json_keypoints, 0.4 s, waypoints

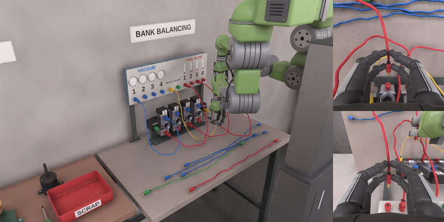R 565 -217 1054, -1 0 -100, -3 100 0, 1, tips 19 -7 148, 18 10 148, -18 11 146, -18 -11 146. L 458 -92 884, 0 0 -100, 1 100 0, 1, tips 19 7 147, 18 -10 148, -18 -11 146, -18 12 146. Base. Camera -420 891 1590, 73 -52 -43, -59 -81 -3
{"right": {"points": [565.7, -217.2, 1174.2, 565.2, -227.6, 1054.2, 564.5, -206.7, 1054.3], "thumb": [18.7, -7.3, 148.0], "index": [18.4, 9.7, 148.1], "middle": [-18.4, 11.2, 146.0], "ring": [-18.4, -11.5, 145.6]}, "left": {"points": [458.3, -91.1, 1003.7, 458.5, -81.1, 883.7, 458.3, -102.1, 883.8], "thumb": [18.9, 7.4, 147.3], "index": [18.4, -9.6, 147.9], "middle": [-18.4, -10.7, 146.2], "ring": [-18.4, 11.9, 145.9]}, "base": [0.0, 0.0, 0.000]}

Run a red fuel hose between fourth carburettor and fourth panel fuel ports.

{"right": {"points": [562.0, -218.0, 1176.0, 561.7, -227.9, 1056.0, 561.1, -207.9, 1056.0], "thumb": [18.5, 25.2, 127.7], "index": [18.4, -31.6, 118.3], "middle": [-18.4, -26.8, 121.6], "ring": [-18.4, 25.0, 122.4]}, "left": {"points": [455.1, -91.9, 1005.4, 455.7, -82.4, 885.4, 455.5, -102.4, 885.4], "thumb": [18.8, -22.0, 128.7], "index": [18.4, 31.2, 118.2], "middle": [-18.4, 27.1, 120.8], "ring": [-18.4, -25.3, 121.4]}, "base": [22.6, 1.1, 0.000]}
